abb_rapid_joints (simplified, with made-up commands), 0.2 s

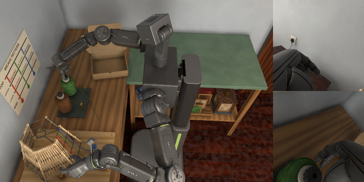R joints 98 12 -123 54 92 -80 116, 649 -163 194, -5 20 -98, 26 -94 -21, 48, tips 13 8 104, 20 70 105, 6 69 105, -8 34 56, -18 33 49. L joints -45 61 77 126 67 -63 84, 414 489 426, 71 -41 -58, -53 -85 -5, 30, tips 12 -10 104, 12 -69 105, 6 -36 62, -9 -34 55, -18 -33 50. Torso joints 786. Base. Camera 105 819 1358, 5 -61 -79, -100 -7 0
T_ROB_R: MoveAbsJ [98.1,11.9,-122.9,53.7,92.1,-80.1,115.7], v10, fine, tool0;
T_ROB_R: g_MoveTo 48.5;
T_ROB_R: Set_thumb [12.6,8.5,104.2];
T_ROB_R: Set_index [20.4,69.9,104.9];
T_ROB_R: Set_middle [5.5,69.2,105.1];
T_ROB_R: Set_ring [-8.2,33.7,55.6];
T_ROB_R: Set_little [-18.3,33.1,49.2];
T_ROB_L: MoveAbsJ [-44.8,60.7,76.8,126.4,67.5,-63.0,84.3], v10, fine, tool0;
T_ROB_L: g_MoveTo 30.3;
T_ROB_L: Set_thumb [12.3,-9.6,104.2];
T_ROB_L: Set_index [12.3,-68.8,105.3];
T_ROB_L: Set_middle [5.6,-36.1,62.1];
T_ROB_L: Set_ring [-8.7,-34.3,55.0];
T_ROB_L: Set_little [-18.1,-32.9,50.1];
Set_torso [785.5];
Set_base [0.0,0.0,0.0];

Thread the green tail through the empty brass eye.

T_ROB_R: MoveAbsJ [100.5,12.3,-123.1,54.9,93.4,-81.4,115.3], v80, fine, tool0;
T_ROB_R: g_MoveTo 48.4;
T_ROB_R: Set_thumb [12.3,8.6,104.2];
T_ROB_R: Set_index [20.3,70.0,104.8];
T_ROB_R: Set_middle [5.6,69.1,105.1];
T_ROB_R: Set_ring [-8.2,33.8,55.1];
T_ROB_R: Set_little [-18.1,33.1,49.1];
T_ROB_L: Set_thumb [12.3,-9.3,104.2];
T_ROB_L: Set_index [12.3,-69.0,105.3];
T_ROB_L: Set_middle [5.6,-36.3,61.6];
T_ROB_L: Set_little [-17.6,-33.0,49.9];
